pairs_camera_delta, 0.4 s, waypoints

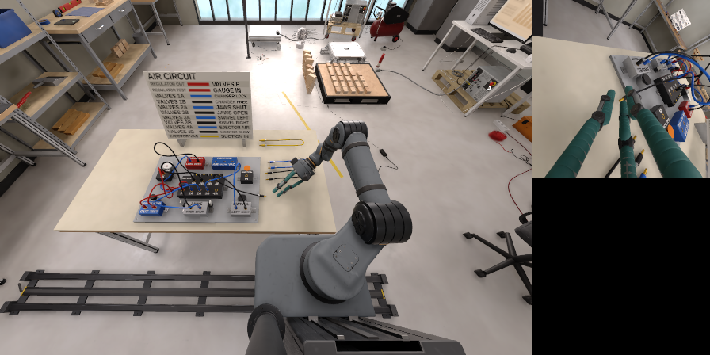R 52 69 886, -74 64 20, -45 -25 -86, 24. Base. Head 0 57. Camera 841, 0 -54 -84

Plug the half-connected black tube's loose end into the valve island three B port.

position x=+1 y=-83 z=-131 rotation rx=+1.7 ry=-4.5 rz=-6.3
